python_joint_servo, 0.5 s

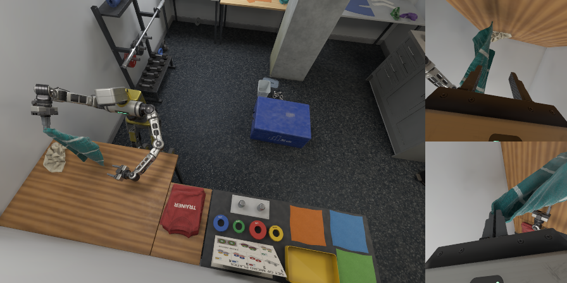R joints 146 22 -87 58 -85 94 -53, 498 -150 1463, 76 8 -64, -65 1 -76, 3. L joints 73 30 -75 56 -26 72 -90, 554 52 1021, -11 -98 -18, 99 -12 0, 60. Torso joints 401. Base. Camera 899 861 2361, -48 -7 -87, -18 98 2
right.servo_j([2.540, 0.391, -1.520, 1.013, -1.479, 1.649, -0.924])
right.gripper.move(0.003)
left.servo_j([1.268, 0.524, -1.301, 0.970, -0.449, 1.263, -1.571])
left.gripper.move(0.060)
torso.move(0.401)
base.move(0.000, 0.000, 0.000)

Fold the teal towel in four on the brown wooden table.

right.servo_j([2.540, 0.390, -1.520, 1.010, -1.479, 1.649, -0.927])
right.gripper.move(0.001)
left.servo_j([1.268, 0.522, -1.301, 0.966, -0.448, 1.267, -1.572])
base.move(0.047, 0.000, 0.007)
